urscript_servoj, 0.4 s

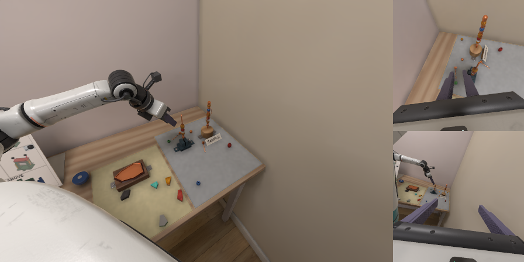R joints -5 70 82 120 -49 94 -17, 279 -334 488, 67 66 -34, 74 -62 26, 128. L joints 41 75 -38 118 -115 69 31, 514 358 136, 55 -7 -83, -12 -99 0, 27. Torso joints 347. Base. Head 28 43. Camera 144 39 520, 65 34 -68, 46 -89 0
servoj([-0.0852, 1.2297, 1.4393, 2.0939, -0.8585, 1.6485, -0.2908]) # right
rq_move(0) # right
servoj([0.7120, 1.3051, -0.6612, 2.0516, -2.0097, 1.2129, 0.5473]) # left
rq_move(201) # left
set_torso([0.347])
set_base([0.000, 0.000, 0.0000])
set_head([0.4819, 0.7437])

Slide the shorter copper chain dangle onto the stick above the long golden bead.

servoj([0.6198, 1.2156, -0.7074, 1.7656, -1.9288, 0.8966, 0.1015]) # left
